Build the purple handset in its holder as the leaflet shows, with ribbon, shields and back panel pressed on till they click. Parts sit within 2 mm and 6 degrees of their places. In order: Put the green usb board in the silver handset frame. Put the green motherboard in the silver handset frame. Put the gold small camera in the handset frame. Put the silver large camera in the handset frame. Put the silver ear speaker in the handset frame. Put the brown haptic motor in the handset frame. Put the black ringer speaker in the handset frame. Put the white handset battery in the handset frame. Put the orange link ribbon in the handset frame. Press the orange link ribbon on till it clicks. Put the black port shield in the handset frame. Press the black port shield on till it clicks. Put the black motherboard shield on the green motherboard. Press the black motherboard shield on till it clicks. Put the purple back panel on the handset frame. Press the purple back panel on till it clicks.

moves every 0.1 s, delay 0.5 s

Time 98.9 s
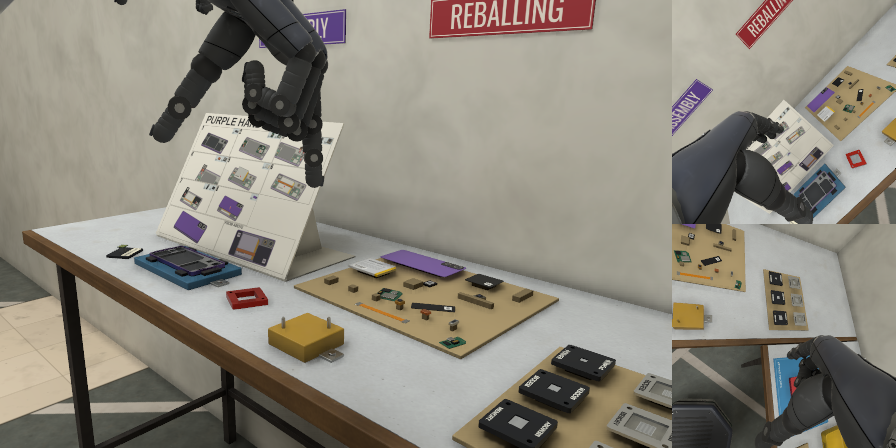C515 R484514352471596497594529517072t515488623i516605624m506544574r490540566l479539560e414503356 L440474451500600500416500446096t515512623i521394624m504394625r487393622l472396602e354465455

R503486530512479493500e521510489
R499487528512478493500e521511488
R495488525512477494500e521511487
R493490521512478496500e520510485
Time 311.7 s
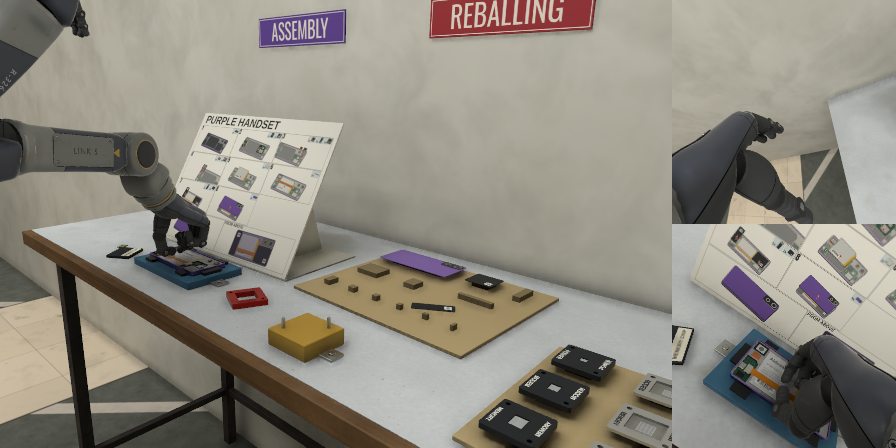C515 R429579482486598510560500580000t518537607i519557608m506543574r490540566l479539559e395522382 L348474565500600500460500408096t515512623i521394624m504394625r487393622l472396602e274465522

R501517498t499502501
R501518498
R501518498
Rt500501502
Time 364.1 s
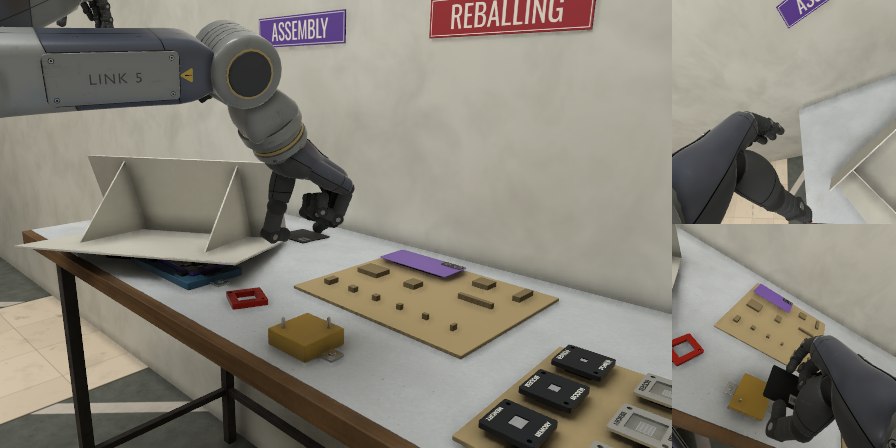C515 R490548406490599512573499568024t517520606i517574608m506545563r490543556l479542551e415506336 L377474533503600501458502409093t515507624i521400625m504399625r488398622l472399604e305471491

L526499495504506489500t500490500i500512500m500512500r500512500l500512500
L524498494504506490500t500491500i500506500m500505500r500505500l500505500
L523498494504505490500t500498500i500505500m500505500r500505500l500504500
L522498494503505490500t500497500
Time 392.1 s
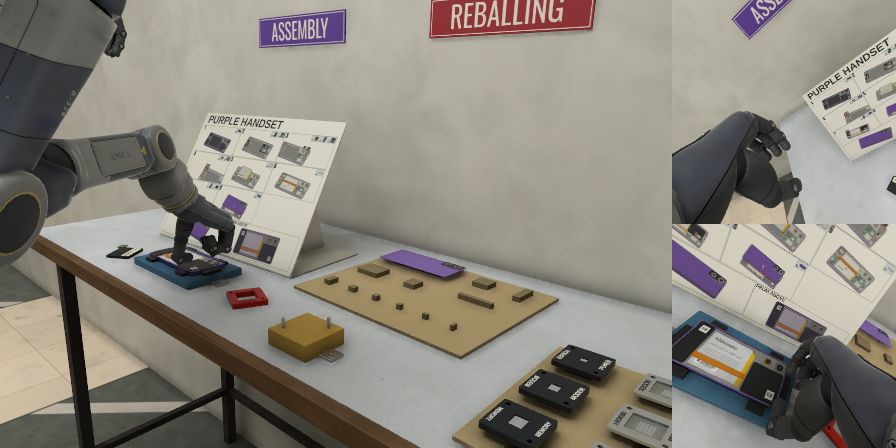C515 R444577469487598513571500571020t517521607i517569608m506544574r490540566l479539559e420530366 L382486535500600500437500422038t515479625i521426625m504427625r487427621l472424609e337503494

R501502499t500503500i500495500
Rt500504500i501495500
R500501499t500504500i501495500
R500502499t500504500i501495500
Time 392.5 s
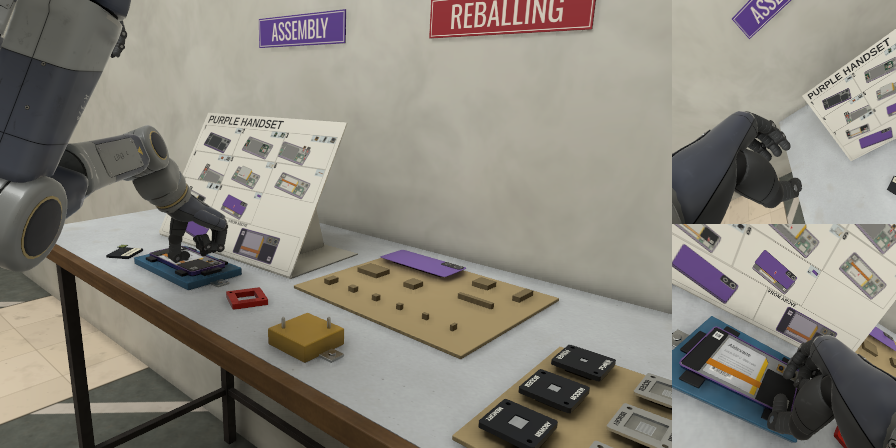C515 R440578473488599512571500571011t517527607i518562608m506544574r490540566l479539559e423532369 L382487535500600500437500422038t515479625i521426625m504427625r487427621l472424609e337503494

R500502499t500504499i500496499
R500503499t500504499
R500505499t500504500
R501505498t500504500i500499500
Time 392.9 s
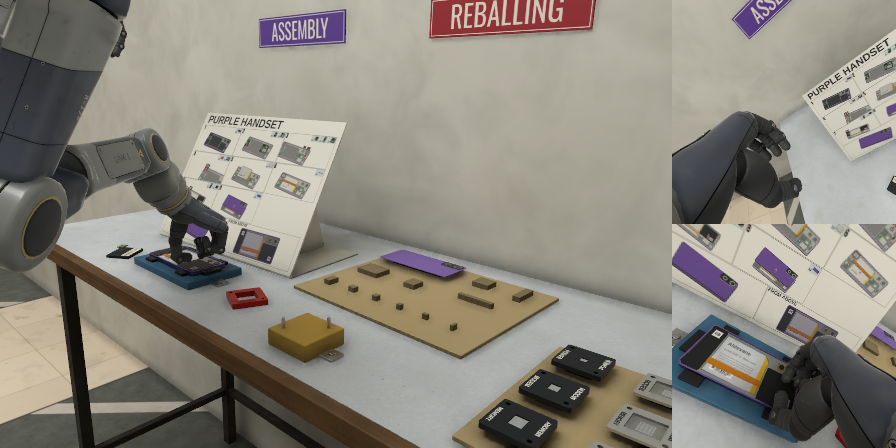C515 R440579473488599512570500571004t518531607i519557608m506544574r490540566l479539559e423532369 L382487535500600500437500422038t515479625i521426625m504427625r487427621l472424609e337503494

R501504499t500504500
R500503500t500504500
R500504501t500504500
R500507501t500502500
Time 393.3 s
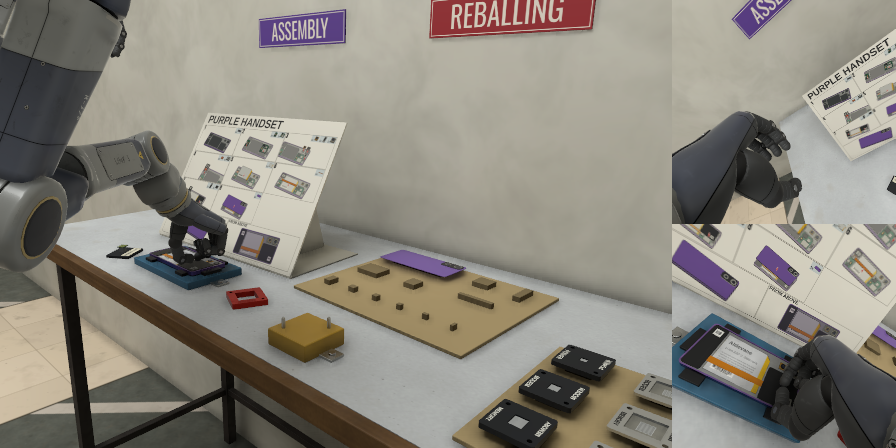C515 R440580473488599512570500571000t518536606i519552608m506544574r490540566l479539559e423532369 L382486535500600500437500422038t515479625i521426625m504427625r487427621l472424609e337503494

R500511500t501509495i502490494m500500499r500500498l500500499
R500515499t503518487i504482486m500500497r500500497l501500497
R500518499t505525482i506478481
R501518499t505525483i505479483m500500497r500500497l501501497
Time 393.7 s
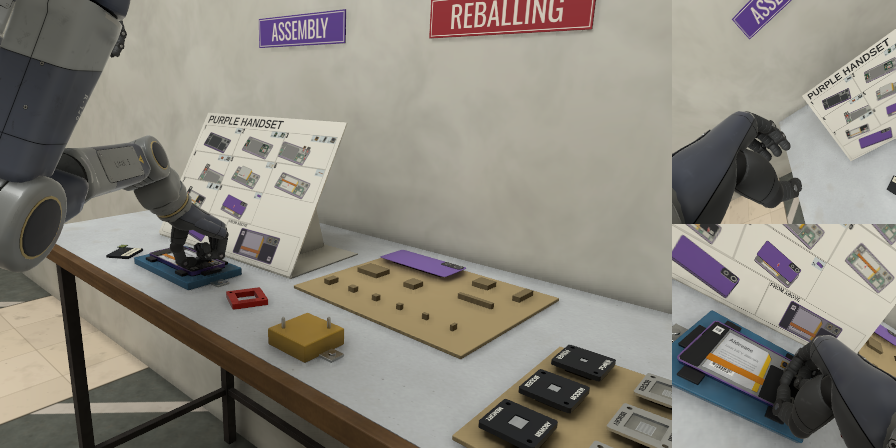C515 R440581473488598513571500571000t518539606i519552608m506544574r490540566l479539559e423532369 L382486535500600500437500422038t515479625i521426625m504427625r487427621l472424609e337503494

Ri505479484m500500497r500500497l501500498
Rm500500497l500500498
Rm500500497r500500497l500500498
Rm500500497l500500498
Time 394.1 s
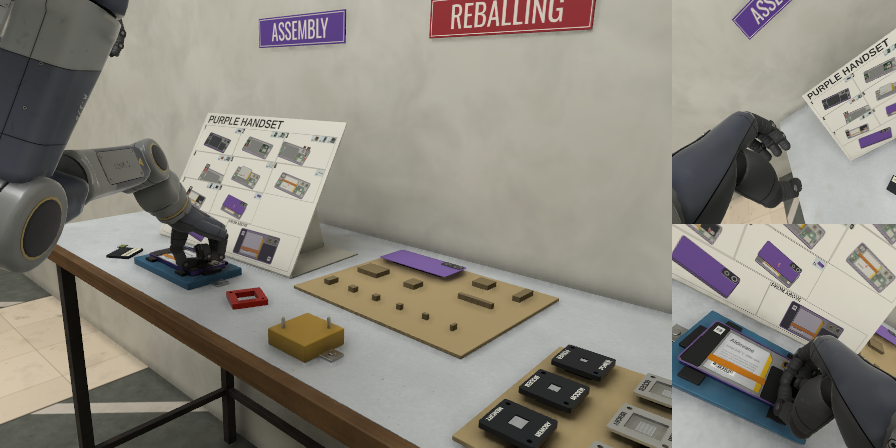C515 R440582474488598514570499571000t517540605i520550606m506544573r490540565l478539559e423532369 L382486535500600500437500422038t515479625i521426625m504427625r487427621l472424609e337503494

Rm500500497r500501497l500501498
R501517499m500500497l500501498
R501511499m500500497r500501498
R501504499t505524484i505479484
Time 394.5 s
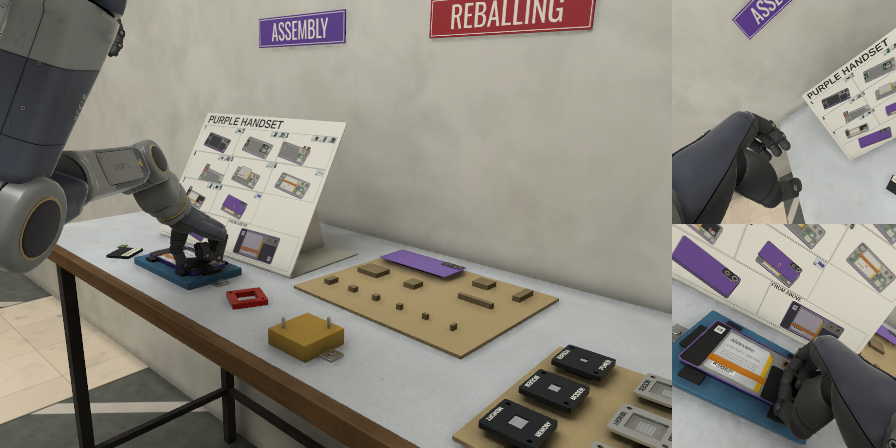C515 R440582474488598514570498571000t517540604i520550605m506544569r490540561l479539555e423532369 L381486534500600500437500422038t515479625i521426625m504427625r487427621l472424609e337503494

R501498499t503518489i503485489m500500501r500500501l501500501
R502491497t502505497i501498497m500500504r500500504l500500503
R509486488t501495501i499509501m500500509r500499508l501497505
R515485480t500494501i498510501m500500509l500499506
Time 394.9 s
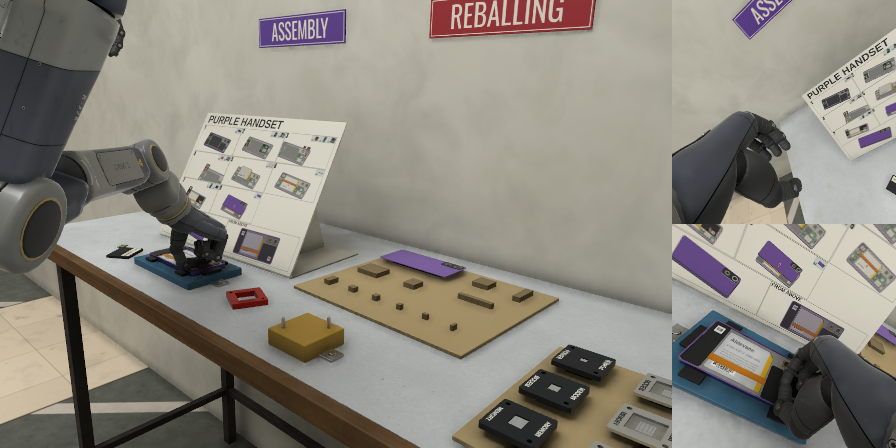C515 R440582474488598514570499571000t517540604i520550605m506544565r490541558l478541552e423532369 L381486534500600500437500422038t515479625i521426625m504427625r487427621l472424609e337503494

R511491485t500494502i499508502
R504497494i499503501r500500502
R501500499
Rl501500501
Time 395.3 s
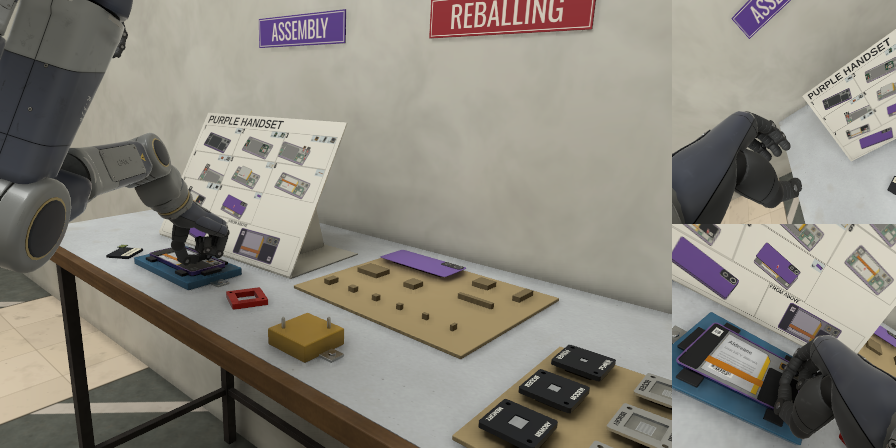C515 R441580473488599512570500571000t517541605i520551606m506544566r490541560l478541554e423532369 L382487536500600500437499422038t515479625i521426625m504427625r487427621l472424609e337503494

hold
hold
R510489496t500492500i499508500
R522480494t499484501i498516500
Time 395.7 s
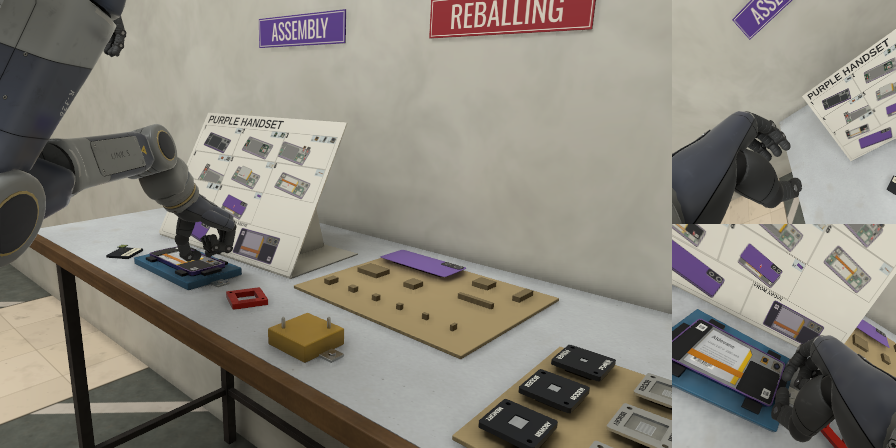C515 R445576468488598512570500571002t517535606i519560608m506544574r490540566l478540559e420529365 L382486535500600500437500422038t515479625i521426625m504427625r487427621l472424609e337503494

R535482492t497481506i497523508
R545489490t496482509i498516508
R550494489t497488508i499511508
R552498489500501500500i500504503
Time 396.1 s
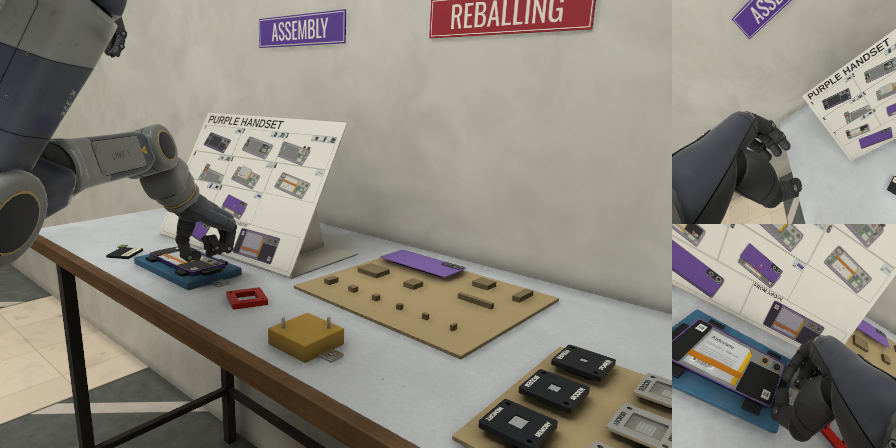C515 R445576468488599512570500571002t517534607i518560608m507544574r490540566l479539560e420529365 L382486535500600500437500422038t515479625i521426625m504427625r487427621l472424609e337503494

R552499493
R552500499
R551500506t502500500
R550500511
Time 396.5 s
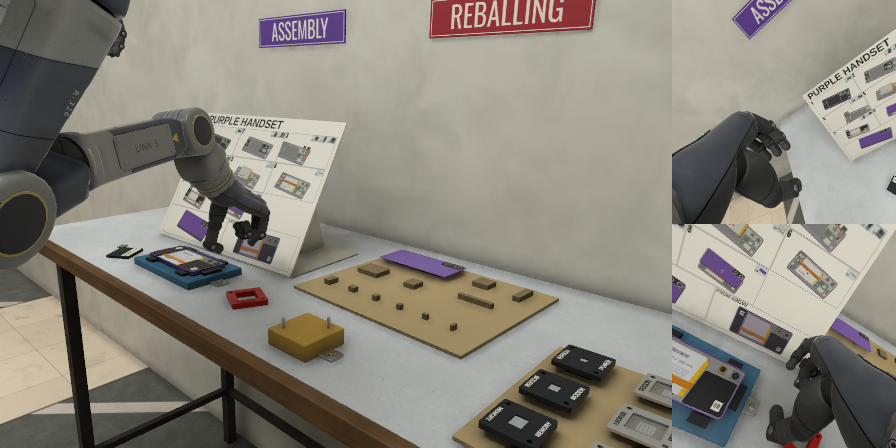C515 R459570465488598512570500571032t515516612i515581615m506544574r490540566l479539560e421530366 L382486535500600500437500422038t515479625i521426625m504427625r487427621l472424609e337503494

R549500515t501500500
R548499517
R548499518
R548499518
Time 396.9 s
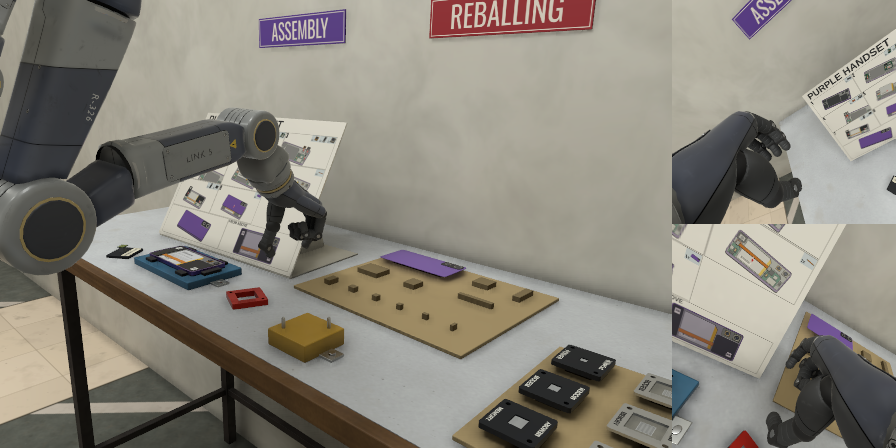C515 R484569463488598512571500570040t514509616i515585618m506544574r490540566l479539560e427534374 L382486535500600500437500422038t515479625i521426625m504427625r487427621l472424609e337503494

R548499518
R547500518e542492521
R546500518
R544501517500501499500
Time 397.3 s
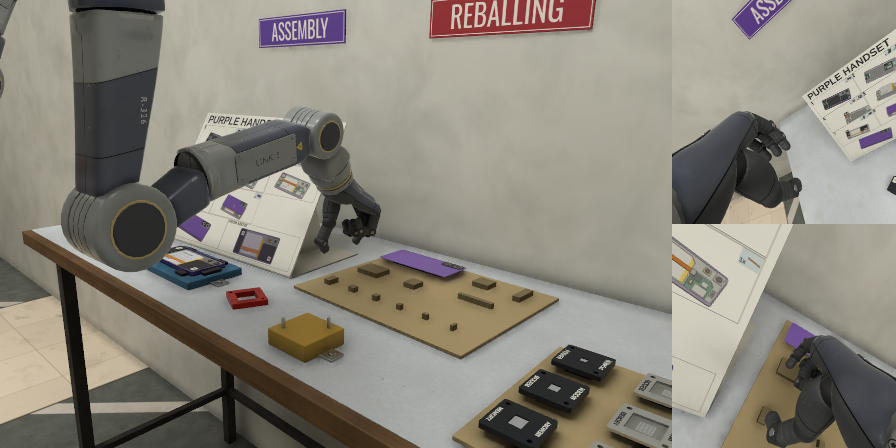C515 R506569470487598512571500571040t515509616i515585618m506544574r490540566l479539560e443538386 L382486535500600500437500422038t515479625i521426625m504427625r487427621l472424609e337503494

R535505514
R525509510
R513509504
R503506500
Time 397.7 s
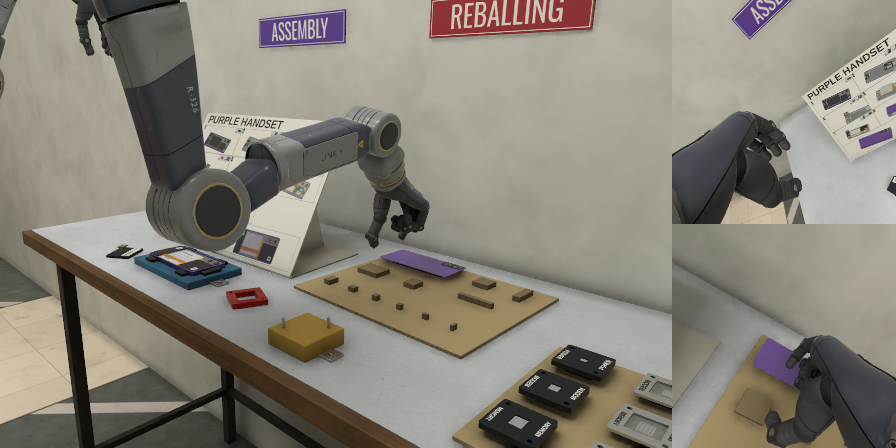C515 R527569479487598512571501571040t515509616i515585618m506544574r490540566l479539560e461536397 L382486535500600500437500422038t515479625i521426625m504427625r487427621l472424609e337503494

R499503499
hold
hold
hold
